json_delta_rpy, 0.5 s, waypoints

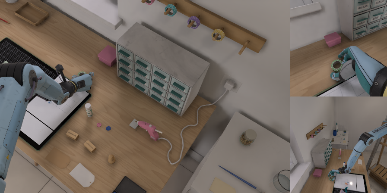R 928 -261 13, 73 7 -68, 9 -100 0, 41, tips 16 8 124, 16 85 125, 6 44 74, -10 40 66, -22 39 60. Camera 107 -367 1173, 49 -13 -86, -17 -98 6

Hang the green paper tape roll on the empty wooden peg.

{"arm": {"position": {"x": -0.3, "y": -0.1, "z": 0.9}, "rotation": {"roll": 0.0, "pitch": 0.0, "yaw": -0.5}, "grip": 0.35, "thumb": {"thumb_x": -1.8, "thumb_y": 5.0, "thumb_z": 0.0}, "index": {"index_x": -0.7, "index_y": -6.5, "index_z": 0.0}, "middle": {"middle_x": -0.2, "middle_y": 0.0, "middle_z": -0.1}, "ring": {"ring_x": -0.2, "ring_y": 0.3, "ring_z": 0.1}, "little": {"little_x": 0.8, "little_y": -0.2, "little_z": 0.4}}}
